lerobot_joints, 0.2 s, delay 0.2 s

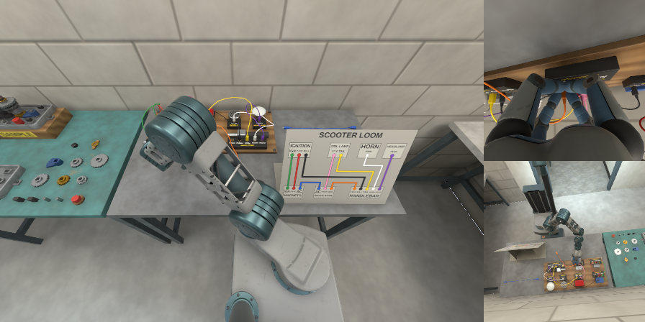R joints -53 -10 31 118 45 11 17, 542 367 901, 70 -14 -70, 65 53 55, 8, tips 0 -10 153, 10 0 153, 0 17 157, -20 0 158. Torso joints 576. Base. Head 2 56. Camera 10 165 1536, 56 2 -83, 3 -100 0
{"j1.pos": -52.9, "j2.pos": -9.9, "j3.pos": 31.4, "j4.pos": 118.0, "j5.pos": 44.7, "j6.pos": 11.0, "j7.pos": 17.2, "grip.pos": 5, "thumb_x.pos": 0.0, "thumb_y.pos": -9.9, "thumb_z.pos": 152.7, "index_x.pos": 10.4, "index_y.pos": 0.0, "index_z.pos": 153.4, "middle_x.pos": 0.0, "middle_y.pos": 17.3, "middle_z.pos": 156.8, "ring_x.pos": -20.2, "ring_y.pos": 0.0, "ring_z.pos": 157.7, "t1.pos": 576.0, "forward.pos": 0.0, "left.pos": 0.0, "turn_left.pos": 0.0, "pan.pos": 1.8, "tilt.pos": 56.3}

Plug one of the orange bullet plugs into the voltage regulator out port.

{"j1.pos": -53.0, "j2.pos": -9.9, "j3.pos": 32.5, "j4.pos": 117.9, "j5.pos": 45.0, "j6.pos": 10.4, "j7.pos": 17.6, "grip.pos": 25, "thumb_x.pos": 0.0, "thumb_y.pos": -32.0, "thumb_z.pos": 158.7, "index_x.pos": 30.2, "index_y.pos": 0.0, "index_z.pos": 158.4, "middle_x.pos": 0.0, "middle_y.pos": 27.6, "middle_z.pos": 157.7, "ring_x.pos": -25.9, "ring_y.pos": 0.0, "ring_z.pos": 157.7, "t1.pos": 575.5, "forward.pos": 0.0, "left.pos": 0.0, "turn_left.pos": 0.0, "pan.pos": 1.8, "tilt.pos": 56.3}
